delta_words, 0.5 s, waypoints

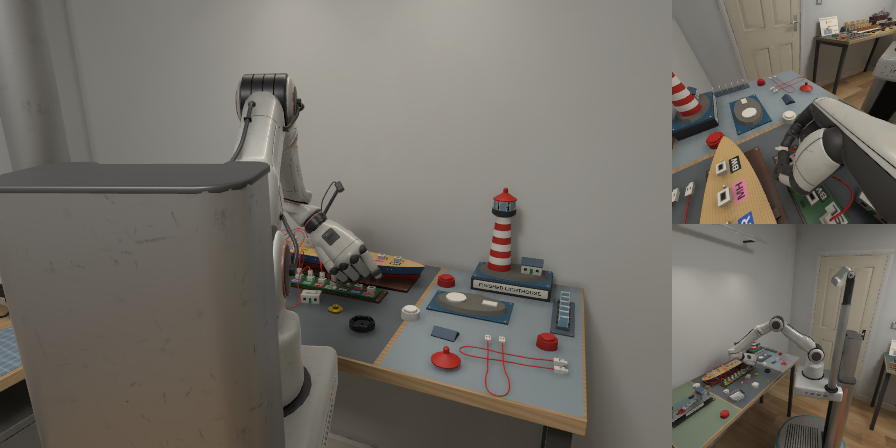R 93 481 1123, 58 78 22, 33 2 -94, 0, tips 25 54 154, 26 78 156, 9 65 87, -15 62 77, -32 60 71. Base. Camera 534, -1 29 96, 100 2 0

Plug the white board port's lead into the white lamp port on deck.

R left 22 up 80 away 37 tipnear 14 ccw 26 tipleft 3t503520489i504481488m500499502r500500501l501499501 B500500500
